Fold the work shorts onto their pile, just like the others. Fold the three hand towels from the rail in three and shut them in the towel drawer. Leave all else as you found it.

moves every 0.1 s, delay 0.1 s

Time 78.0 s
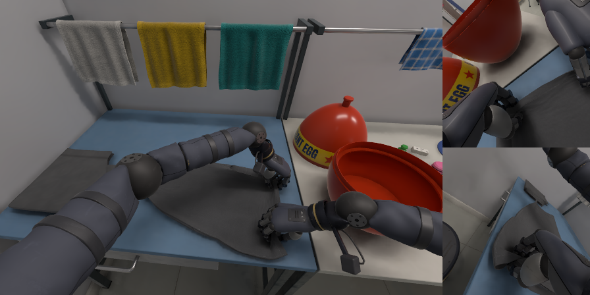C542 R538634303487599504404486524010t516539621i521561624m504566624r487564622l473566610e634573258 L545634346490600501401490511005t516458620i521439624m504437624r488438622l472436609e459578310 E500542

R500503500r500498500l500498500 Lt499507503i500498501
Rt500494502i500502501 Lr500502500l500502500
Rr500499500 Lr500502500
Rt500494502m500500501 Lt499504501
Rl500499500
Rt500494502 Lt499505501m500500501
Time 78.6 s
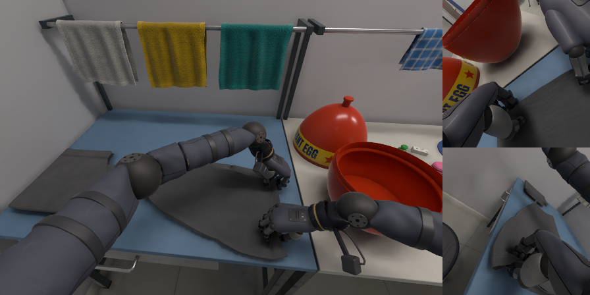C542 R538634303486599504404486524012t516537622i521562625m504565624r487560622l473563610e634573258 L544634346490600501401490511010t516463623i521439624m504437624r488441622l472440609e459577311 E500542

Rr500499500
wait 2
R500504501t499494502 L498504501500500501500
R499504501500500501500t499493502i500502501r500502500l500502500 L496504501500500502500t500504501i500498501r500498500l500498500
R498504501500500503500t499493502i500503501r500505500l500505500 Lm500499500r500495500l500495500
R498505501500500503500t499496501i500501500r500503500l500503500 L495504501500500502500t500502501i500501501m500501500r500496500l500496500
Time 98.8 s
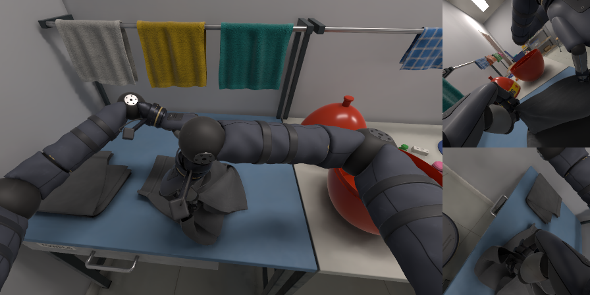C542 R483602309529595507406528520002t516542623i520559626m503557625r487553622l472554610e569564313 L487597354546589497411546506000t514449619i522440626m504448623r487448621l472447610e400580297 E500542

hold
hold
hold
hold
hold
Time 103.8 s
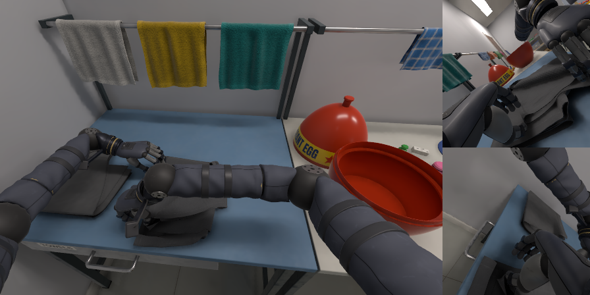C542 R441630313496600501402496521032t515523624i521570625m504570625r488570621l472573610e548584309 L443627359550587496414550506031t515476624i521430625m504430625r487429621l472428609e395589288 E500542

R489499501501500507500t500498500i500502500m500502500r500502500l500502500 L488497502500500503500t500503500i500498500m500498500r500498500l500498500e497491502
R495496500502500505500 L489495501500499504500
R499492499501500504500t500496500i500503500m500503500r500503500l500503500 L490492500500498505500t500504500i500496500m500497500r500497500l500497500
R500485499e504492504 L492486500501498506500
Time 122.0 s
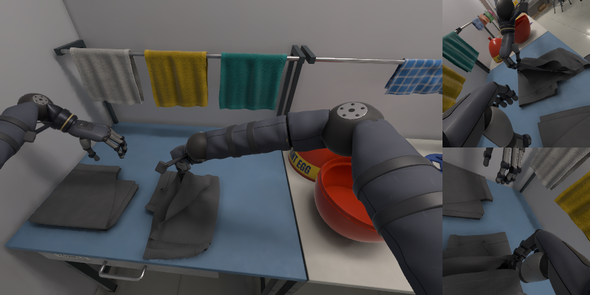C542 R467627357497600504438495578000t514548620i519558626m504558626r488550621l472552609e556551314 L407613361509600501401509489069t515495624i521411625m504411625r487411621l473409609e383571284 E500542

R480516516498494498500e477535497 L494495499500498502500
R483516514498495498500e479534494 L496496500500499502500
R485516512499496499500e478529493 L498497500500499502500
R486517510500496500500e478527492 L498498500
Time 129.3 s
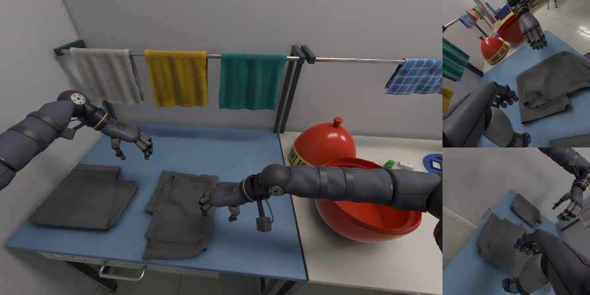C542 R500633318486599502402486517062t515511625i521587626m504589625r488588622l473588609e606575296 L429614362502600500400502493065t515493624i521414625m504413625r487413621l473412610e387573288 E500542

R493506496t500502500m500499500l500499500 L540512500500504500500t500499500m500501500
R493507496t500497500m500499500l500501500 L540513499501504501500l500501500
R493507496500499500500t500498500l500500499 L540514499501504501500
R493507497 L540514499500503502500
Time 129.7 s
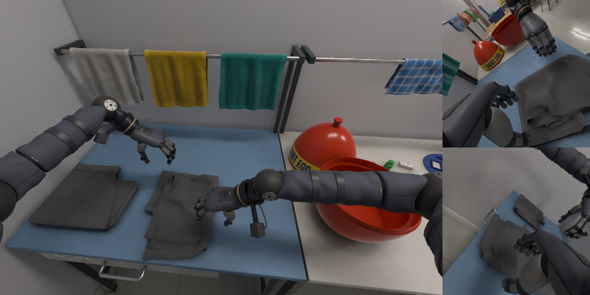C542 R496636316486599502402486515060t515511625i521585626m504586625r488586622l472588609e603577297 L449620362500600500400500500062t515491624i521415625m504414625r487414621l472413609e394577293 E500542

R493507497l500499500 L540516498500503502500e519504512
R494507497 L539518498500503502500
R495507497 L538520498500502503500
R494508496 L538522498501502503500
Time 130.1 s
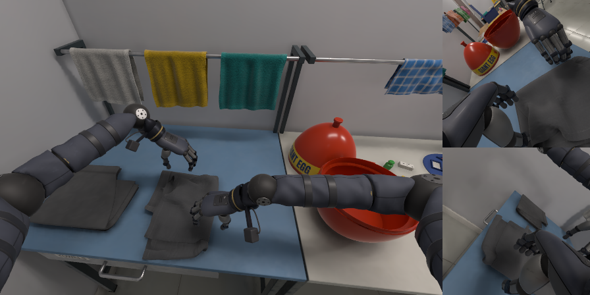C542 R493639315486599502402486514062t515508625i521585626m504586625r488586622l472588609e600580298 L467628361497600500400497505062t515491624i521415625m504414625r487414621l472412609e403579299 E500542

R494508497 L538523498501502503500
R495508498 L537524497500502503500
R496508498 L533522498500502502500
R497507497 L528520498501502502500
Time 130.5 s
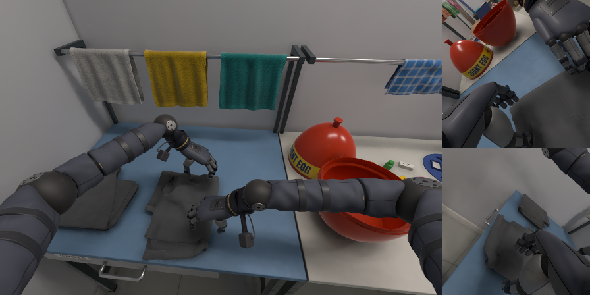C542 R491643314486599502402486514062t515508625i521585626m504586625r488586622l472588609e598583299 L483638360492600500401492508062t515491624i521415625m504414625r487414621l472412609e415584303 E500542

R497505498 L522516498501502502500
R497504499 L516512498e513501504
L508506499e505499502
L502501500
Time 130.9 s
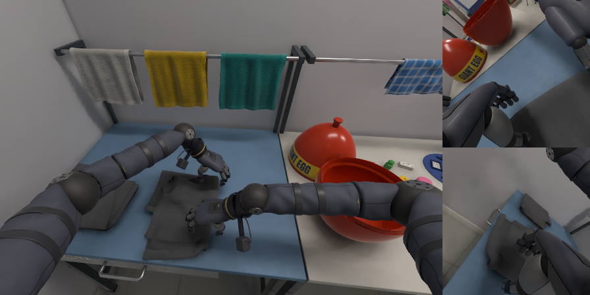C542 R489645313486599502402486514062t515508625i521585626m504586625r488586622l472588609e597585298 L493645359489599501401489511062t515491624i521415625m504414625r487414621l472412609e424586306 E500542

hold
hold
R500504501e499498501 L500504500
R500508504501499500500 L500508501
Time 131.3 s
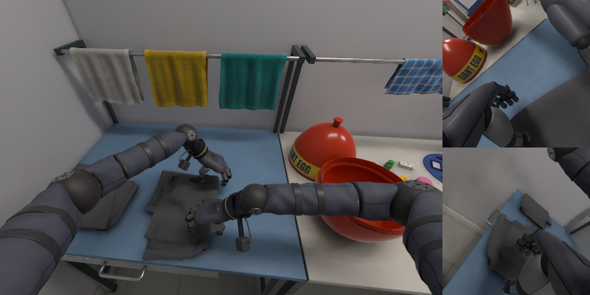C542 R489646313486599502402486514062t515508625i521585626m504586625r488586622l472588609e597585299 L494645360489599501401489510062t515491624i521415625m504414625r487414621l472412609e424586306 E500542

R499510506 L500511502
R499511506500498501500 L499512503
R499511504 L499511502
R499510503500499500500i500501500l500501500 L500510501
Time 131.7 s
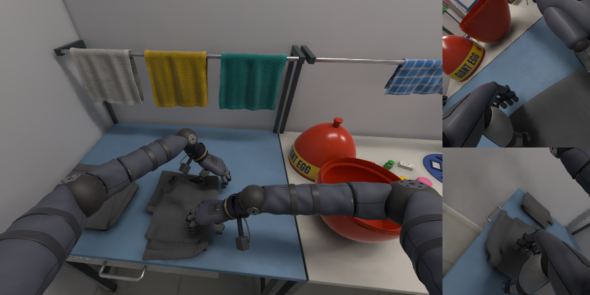C542 R489651316486599502402485512062t515508625i521585626m504586625r488586622l472588609e595585299 L494651360489599501401489510062t515491624i521415625m504414625r487414621l472412609e426588305 E500542

R499509501 L500509501
R500508501500499500500 L500507500500500499500
R500507500 L500506500
R500506500 L499505500
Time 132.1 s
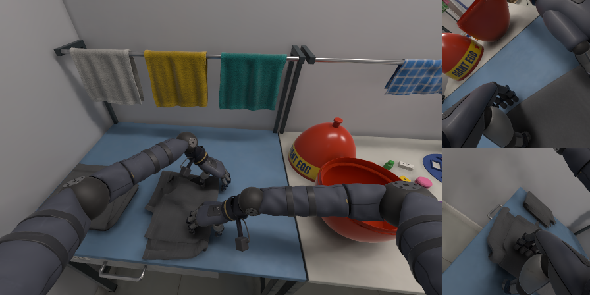C542 R488655316485599502402485511063t515508625i521586626m504586625r488586622l472589609e594587299 L494655361490600501401490510062t515491624i521415625m504414625r487414621l472412609e428590305 E500542

R500504500500500499500 L499504500t500501500
R500503500 L500503500
L500502500
hold
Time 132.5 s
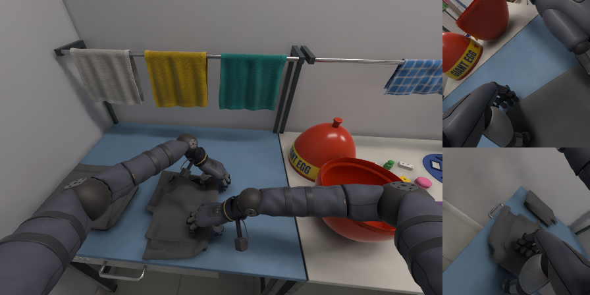C542 R488656316486599502402486511063t515508625i521586626m504586625r488586622l472589609e593587300 L494656361490600501401490510062t515491624i521415625m504414625r487414621l472412609e428591305 E500542

Rt500499500
Lt500501501
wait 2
R500503500500500501500t500501500i500498500m500498500r500498500l500498500 L499501501t500502500i500501500r500503500l500502500
R499503500500500502500t500506500r500495500l500494500 L498501501t500495500i500504501m500502500r500507500l500506500
R498503500500500503500t501518499i500492500m500496500 L497501500t500499499i500504500m500503500r500503500l500503500
R497503500500500503500t501523497i500490499m500495499r500496500 L496501500500500501500t500498499i500505500m500505500r500505500l500504500
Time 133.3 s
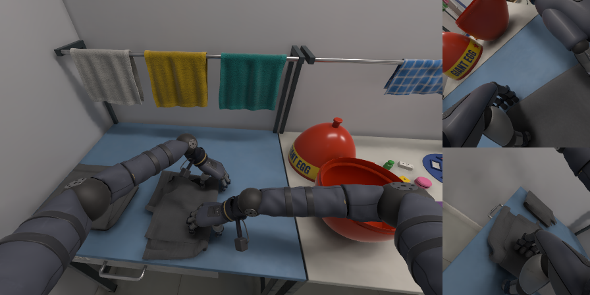C542 R488656317485599502402485511061t515509624i521584626m504584625r488583622l472584609e593587300 L493656361490599501401490510059t515490625i521417626m504415625r487418622l472417609e428591305 E500542

R497503500500500503500t502531494i499484498m500490499r500496500l500497500 L496501501t500497500i500505500m500505500
R497501500500500504500t502525493i499484497m500487498r500492500l500493500 L496501501500500501500t500495500i500505500m500505500r500505500l500505500
R498501500500500503500t501515496m500489499r500491500l500491500 L497501500500500501500i500505500m500505500r500504500l500504500
R498501500501500503500t500504500i500492499m500491499r500490500l500490500 L497501500500500501500t500496500i500505500m500505500r500505500l500505500
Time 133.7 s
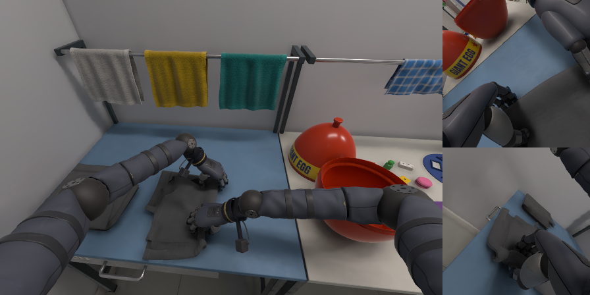C542 R487656316480598502403480511015t517540619i520568624m504573624r488576622l472578609e593589299 L492656361488599501401488510048t515485624i521423625m504421625r487422622l472421609e428591305 E500542

R497501500501500505500t499497502i500496500m500495500r500492500l500492500 L496501501500500502500t500496500i500505500m500505500r500505500l500504500
R497501500500500506500t499496502i501498500r500494500l500494500 L496501501500500503500t500496500i500505500m500505500r500505500l500505500
R498501500500500507500t500497502m500497501r500495500l500495500 L497501500500500503500t500496500i500505500m500505500r500505500l500505500
R498501501501500507500t500496502i500500501r500496500 L497501501501500503500t500496500i500505500m500505500r500505500l500505500
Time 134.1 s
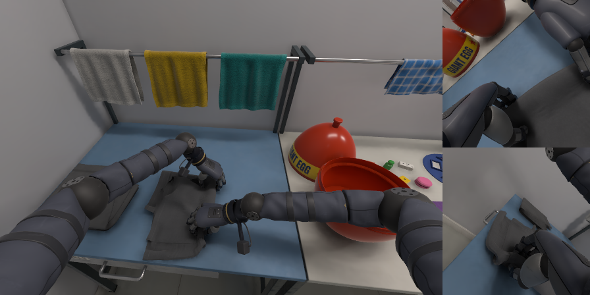C542 R485656317473596503404472510015t516537621i521565624m504568624r488567622l472568609e594590298 L490656361485599501402485510038t515480624i521428625m504427625r487428622l472426609e427590305 E500542

R498501501501500506500l500497500 L497501501t500496500m500505500
R498501500500500504500t500497501i500500501r500497500l500498500 L498501501500500502500t500496500
R499501500500500502500t500497501m500499500r500497500l500497500 Lt500496500
Lt501489498i500507499m500503499r500506500l500506500
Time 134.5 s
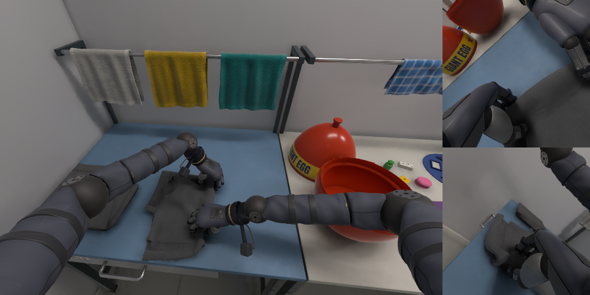C542 R484656317465594504407465510017t516533623i521566625m504566625r488564622l472565609e595590297 L489656361482598502402482510030t515477624i521432625m504432626r487432622l472430609e428589305 E500542

Rt500497501 L499501500t502478494i500513497m500507498r500507500
Rr500498499 Lt502476492i500514496m500508497l500506500
Lt501486496i500509498m500505499r500505500l501504500
Lt500497500i499505499r500504500l501504500
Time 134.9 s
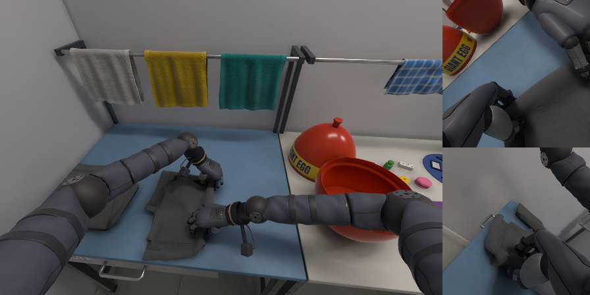C542 R484656317465594504407465510018t515532623i521565625m504565625r487562622l472563609e595591297 L489656361481598502402481510009t516462621i521439624m504438624r487438622l472437609e428589306 E500542

Rr500499500 Lt500502501i499503500m500501501
Rt500497501 Lt500502501r500504499l500503500
Ri500501500 Lt500503501i500502500
Lm500501500r500503500
Lt500502501l500501500
Lt500502501r501502500
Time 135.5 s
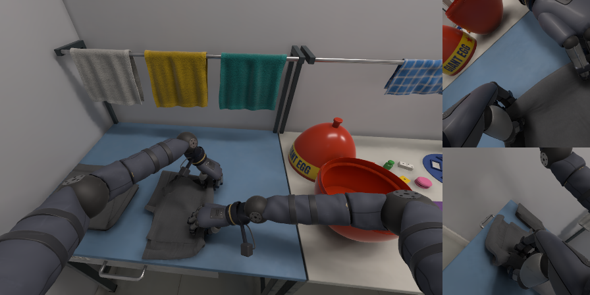C542 R484656317465594504407465510019t516532624i521566625m504565625r487561622l472563609e595590297 L489656361481598502402481510012t516466623i521439625m504439625r487442622l473441609e428589305 E500542

Lt500502501i500501500l500501500
Lt500502501
Lr500502499
hold
Ll500501500
Lt499502501
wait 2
R499502500
Rt499498501i500497500m500498500r500503500l500503500 L498501501500500501500i501500500r500499500l500498500
R498502500t500504499i500498500m500499500r500500499l500501500 L498501501500500503500i500498500m500499500r500495500l500494500
R497502501t501513496i500494498m500496499r500499500 L498501501501500504500t500499500i500501500r500497500l500496500
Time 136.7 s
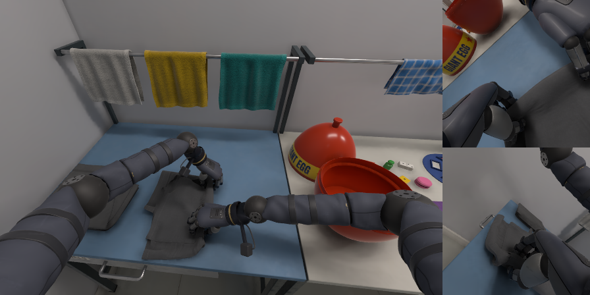C542 R484656317465594504407465510019t516532624i521566625m504565625r487562622l472563609e595591297 L489656361481598502402481510014t515468624i521440625m504439625r487444622l472443609e428589306 E500542

R497502501500500499500t502524491i499488496m501493497r500497500l500498500 L498501500501500504500t500495499i500503499m500501500r500502500l500501500
R497500500t504529487i499484495m501491497 L498500500500500504500t501489497i500507498m500503499
L499500500500500504500t502480493i499512496m500506498
R499501500500500499500t503523488i500486495m500492497r500498500l500499500 L499500501500500503500t503470486i499517493m500508497
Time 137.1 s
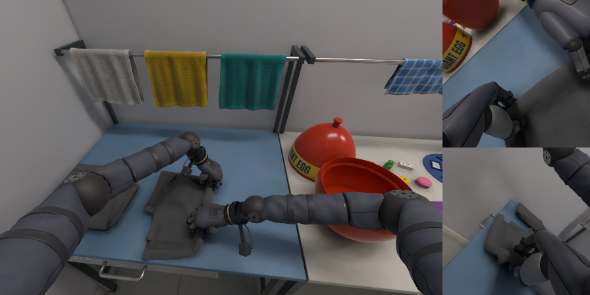C542 R483656317465594504407465510006t516541621i520561624m504562624r487562622l472563609e594591297 L488656361475597503404475510011t516466624i521440625m504440625r487442622l472441609e429588306 E500542

R499501500t503524488i500485495m500492497r500497500l500498500 L500500501500500502500t503471486i499517493r500502500l500501500
R499501500499500498500m500491497 L500501501501500502500t504472486i499517493m501507497
R499501500r500496499l501498500 L499501500501500502500r500503499l500501500
Rt503525487i499484494m500491497 Lt504472486i499518493m501508497l500501500
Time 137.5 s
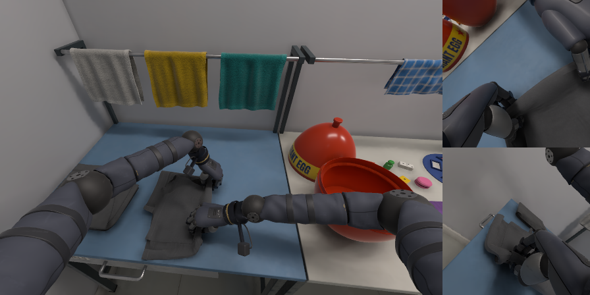C542 R483656317467594504406467510005t516542622i521561624m504562624r487561622l472561609e594591297 L488656362471596503405470510005t515461623i521442625m504442624r487443623l472442609e430587307 E500542

Rm500491497l500498500 Lr500503499l500501500
Rt503526487 Lt504471486r500503499l500501500
Ll500501500
Ri499483494m501491496r501496500 Lm500508497r501504499
Rm501490496 Li499519493l500501500
hold
Rr501493497l500499500 Lt504470485i500520492l501501500
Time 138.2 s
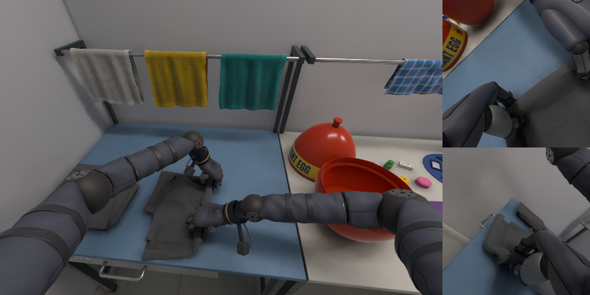C542 R483655317467594504406467510005t516541622i520561625m504561625r487560623l472559609e594591297 L488656361470595504405470510004t515461623i520441625m504442624r487444622l472444609e430587307 E500542

Rt504527486 Lm500509497
Ll500501500
Lr500504499l500501500
Rr500495498 Lt503469485i498520492l500501500
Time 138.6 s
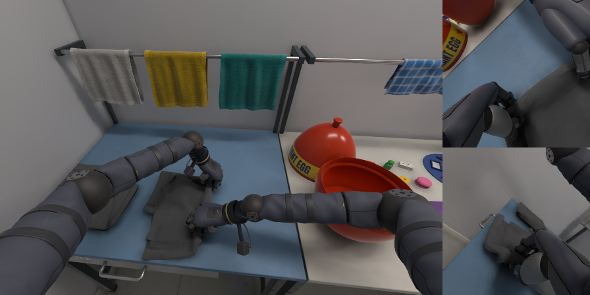C542 R483655317467594504406467510004t516541622i520561625m504560625r488558622l472558609e594591297 L488656361470595504405470510004t516461623i521442626m504443625r487444622l472445609e430587307 E500542

R499501500 L500499500
R499496500499500497500 L499495501499500499500m501509496l500501500
R498491500499500495500 L497490502499500497500i503521491r501504499
R496486500499501494500i500482493 L497485501500500495500t504468484m501509496
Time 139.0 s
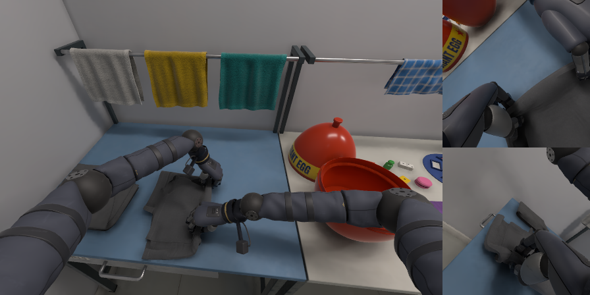C542 R483654317470595503405470510004t516541622i520561625m504560625r487558622l472558609e593590298 L487654361471596503405471510004t515461623i517442626m504443625r487446622l472446609e429587307 E500542

R496483500500501493500 L497483500500500495500
R497482500500500493500 L496482500500500495500t501467484i492519492r501507497l500501500
R497482500499500493500 L497482500499500494500m500510495
R497482501499500493500e492484511 L497482500499500495500e489493500
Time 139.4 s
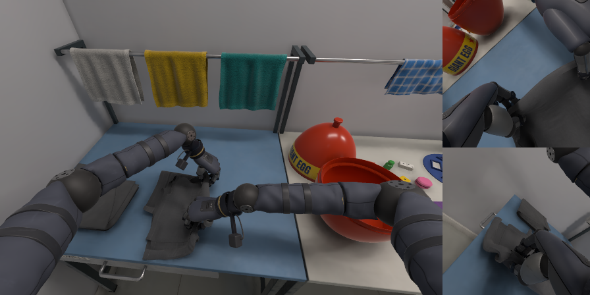C542 R482648317478598503403478510004t516541622i519561625m504559625r487557621l472558609e592587300 L486648362477597503403477510004t520461624i527443626m505443625r487446623l472447609e425585306 E500542

R496483500499500494500e491483511 L497483501499500495500i499523490m500510495
R497485499499500494500e492488508 L497486501499500496500
R498489499499500495500e494491506 L498490500500500497500m500510496
R499494500500500498500e497495503 L499494500500499498500
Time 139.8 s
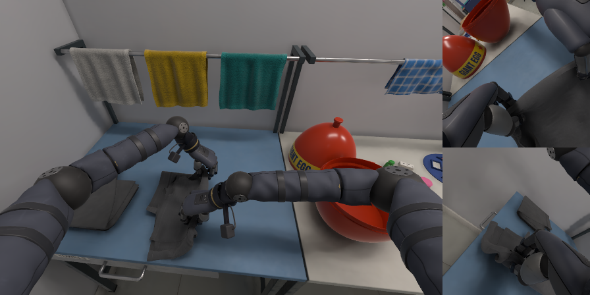C542 R481640317489599501401489511004t516541622i519561625m504559625r487557621l472558609e588581304 L485640362485599501402485511003t518460624i518440626m504444625r488449621l472448609e421583306 E500542

Re500497501
L501500500500500500500i501524490l500501500
Lt502468483
hold
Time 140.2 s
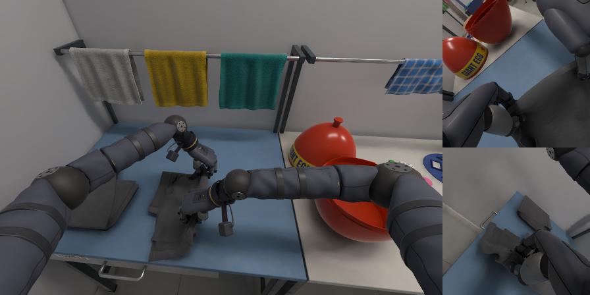C542 R481639317490599501401490511004t516541622i519561625m504559625r487556621l472558609e587579305 L485639362486599501401486511003t519460624i521441626m504444625r488449621l472448609e419582305 E500542

hold
hold
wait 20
R497494500500500499500 L497494500500500499500
R494488501 L494489500500499498500
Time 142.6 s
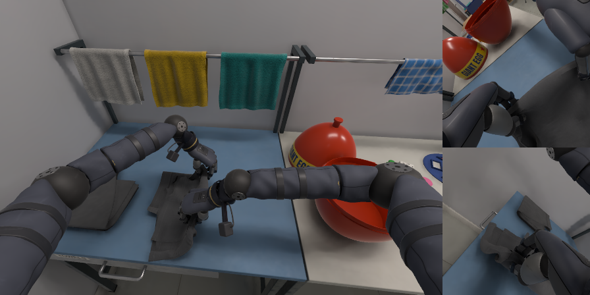C542 R480639317490599501401490511004t516541622i519561625m504559625r487556621l472558609e587579305 L485639362486599501401486511003t520460624i524441627m504444625r488448621l472449609e420582306 E500542

R491483501500499498500 L491484501500499497500
R490479500500498497500 L489480501499499497500
R489473501500498497500 L488475501499498496500
R490470501500499497500 L488471501500498496500
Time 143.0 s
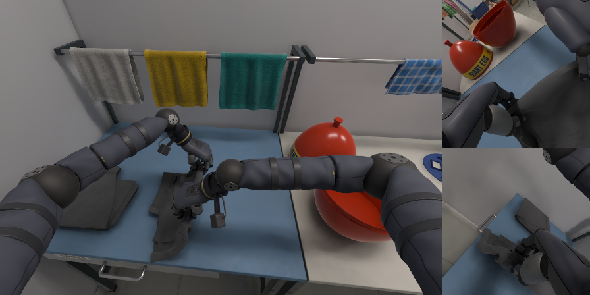C542 R477631318493600501401493509004t516541622i519561625m504559625r487556621l472558609e583575308 L481632362491600501401491509003t520460624i524441627m504444625r488448621l472449609e416581305 E500542

R493469501500499496500 L489469500500498496500
R495468500499498496500 L490469500499498495500
R498468500499496496500 L492468500499497495500e487488496
R500468500500494496500 L494467500500495496500e488488497
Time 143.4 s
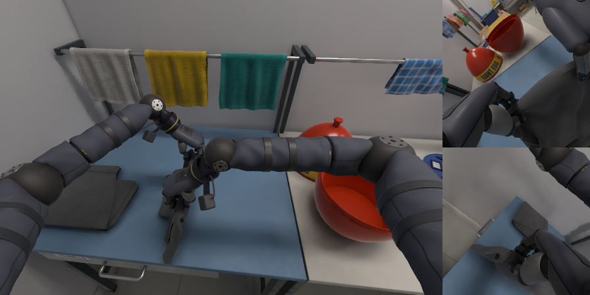C542 R474619318498600500400498507004t516541622i519561625m504559624r487556621l472558609e579567311 L477620362497600500400497506003t520460624i524441627m504444625r488448621l472449609e410577303 E500542

R504466499500492497500 L496465498500493496500e486488495
R509465498500491497500m500491497r501497499 L496463496500490496500
R513465497501490497500 L497463496500489496500
R515467496501490497500t503528486l500499500e506481499 L498464495501489496500e492494497
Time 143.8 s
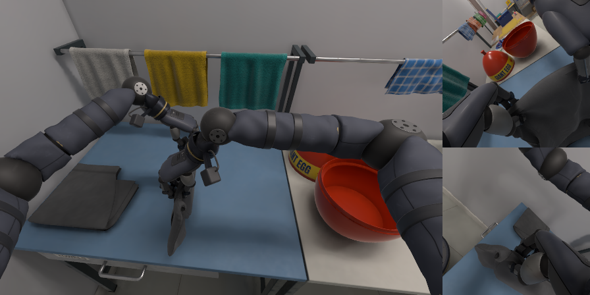C542 R477602317504600501400504493004t516541622i519561625m504559625r488556621l472558609e577558312 L475603361504600500400504493003t520460624i524441627m504444625r488448621l472449609e403571301 E500542

R516471496500490497500e506483498 L498468494500489496500e485488492
R517475497500490497500e506487498 L497474494500489496500e483487491
R518479498500489497500i501481493m501491496 L498480494501489496500
R518484498500488497500t503529485 L500484494502488496500
